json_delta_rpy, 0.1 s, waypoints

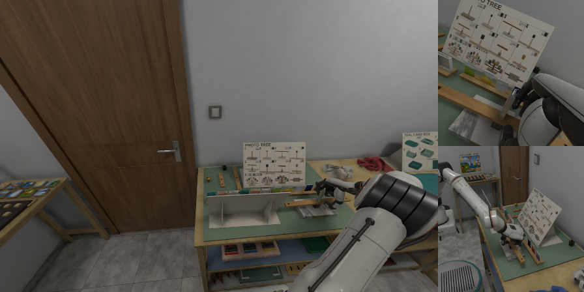R 504 -473 84, 0 25 -97, 100 -2 0, 23, tips 24 36 154, 24 97 156, 9 62 105, -14 57 93, -31 56 83. Base. Camera 30 146 775, 84 -8 -53, -9 -100 0

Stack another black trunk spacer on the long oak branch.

{"arm": {"position": {"x": -6.2, "y": 3.0, "z": 62.7}, "rotation": {"roll": 0.6, "pitch": 0.0, "yaw": -7.3}, "thumb": {"thumb_x": 0.2, "thumb_y": 0.4, "thumb_z": -0.5}, "index": {"index_x": -0.1, "index_y": 0.0, "index_z": -0.1}, "middle": {"middle_x": 0.0, "middle_y": 0.0, "middle_z": 0.2}, "ring": {"ring_x": -0.1, "ring_y": 0.2, "ring_z": -0.1}, "little": {"little_x": 1.1, "little_y": -1.1, "little_z": 1.5}}, "base": {"forward": 0.0, "left": 0.9, "turn_left": 0.0}}
